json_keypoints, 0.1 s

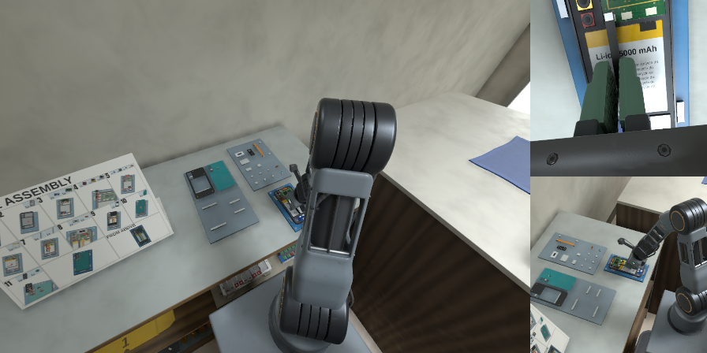R 373 -194 44, 40 0 -91, 0 -100 0, 6. Base. Head -29 47. Camera 10 128 691, 60 -33 -73, -48 -87 0
{"arm": {"points": [324.1, -194.2, 153.9, 372.7, -180.5, 44.2, 372.7, -206.8, 44.1]}, "base": [0.0, 0.0, 0.000], "head": [-0.506, 0.820]}

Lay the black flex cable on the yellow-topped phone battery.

{"arm": {"points": [322.8, -191.8, 147.4, 372.3, -178.8, 38.1, 372.1, -205.7, 38.1]}, "base": [0.0, 0.0, -0.001]}
